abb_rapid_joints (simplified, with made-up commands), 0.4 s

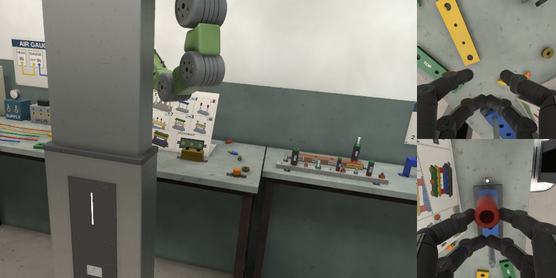R joints -48 -9 61 66 104 165 -25, 362 108 197, 0 -1 -100, -100 4 0, 24, tips 18 -19 147, 18 21 147, -18 6 142, -18 -7 143. L joints 30 -16 76 51 123 144 -123, 440 410 186, 0 0 -100, 82 -57 0, 32, tips 18 24 146, 18 -24 146, -18 -6 146, -18 6 146. Torso joints 791. Base. Camera -866 -436 499, 94 19 -30, 22 -97 7
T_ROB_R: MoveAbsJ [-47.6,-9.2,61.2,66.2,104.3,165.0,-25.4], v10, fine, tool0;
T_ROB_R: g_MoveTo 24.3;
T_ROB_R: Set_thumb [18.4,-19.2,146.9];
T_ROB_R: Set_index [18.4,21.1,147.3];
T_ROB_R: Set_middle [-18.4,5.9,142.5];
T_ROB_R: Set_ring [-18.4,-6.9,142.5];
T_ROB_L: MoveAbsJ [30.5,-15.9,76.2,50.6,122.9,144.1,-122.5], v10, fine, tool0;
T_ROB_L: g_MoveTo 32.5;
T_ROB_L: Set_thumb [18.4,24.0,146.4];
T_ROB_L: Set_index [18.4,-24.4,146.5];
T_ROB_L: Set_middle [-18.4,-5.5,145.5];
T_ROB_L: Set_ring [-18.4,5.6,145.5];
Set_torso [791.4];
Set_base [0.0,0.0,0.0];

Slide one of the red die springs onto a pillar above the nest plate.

T_ROB_R: MoveAbsJ [-49.1,-6.4,57.3,67.4,105.6,164.2,-22.8], v40, fine, tool0;
T_ROB_R: g_MoveTo 9.8;
T_ROB_R: Set_thumb [18.4,-5.4,142.1];
T_ROB_R: Set_index [18.4,0.8,140.3];
T_ROB_R: Set_middle [-18.4,1.4,140.5];
T_ROB_R: Set_ring [-18.4,-2.6,140.2];
T_ROB_L: MoveAbsJ [30.4,-15.9,76.2,50.6,122.9,144.2,-122.5], v10, fine, tool0;
T_ROB_L: g_MoveTo 32.0;
T_ROB_L: Set_index [18.4,-24.4,146.1];
T_ROB_L: Set_middle [-18.4,7.5,139.5];
T_ROB_L: Set_ring [-18.4,-7.4,139.5];
